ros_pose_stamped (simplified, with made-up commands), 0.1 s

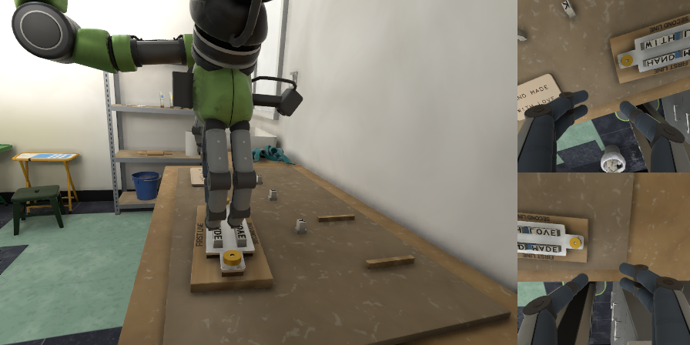R 415 -205 968, 0 -1 -100, 9 -100 1, 43, tips 0 -31 145, 12 30 146, -12 30 146. L 433 161 966, 1 2 -100, -44 -90 -2, 44, tips 0 31 146, 12 -30 146, -12 -30 147. Base. Camera 379 -472 1080, 28 92 -27, 96 -27 7
right_pose: {position: {x: 0.4152, y: -0.2050, z: 0.9682}, orientation: {x: 0.999, y: 0.045, z: -0.002, w: 0.006}}
right_gripper: {position: 0.0433}
right_thumb: {thumb_x: 0.0000, thumb_y: -0.0306, thumb_z: 0.1452}
right_index: {index_x: 0.0115, index_y: 0.0298, index_z: 0.1464}
right_middle: {middle_x: -0.0115, middle_y: 0.0298, middle_z: 0.1461}
left_pose: {position: {x: 0.4332, y: 0.1613, z: 0.9665}, orientation: {x: -0.974, y: 0.225, z: -0.002, w: 0.009}}
left_gripper: {position: 0.0442}
left_thumb: {thumb_x: 0.0000, thumb_y: 0.0313, thumb_z: 0.1456}
left_index: {index_x: 0.0115, index_y: -0.0299, index_z: 0.1465}
left_middle: {middle_x: -0.0115, middle_y: -0.0299, middle_z: 0.1469}
base: {forward: 0.0000, left: 0.0000, turn_left: 0.000}

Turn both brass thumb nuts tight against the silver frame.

finished: true
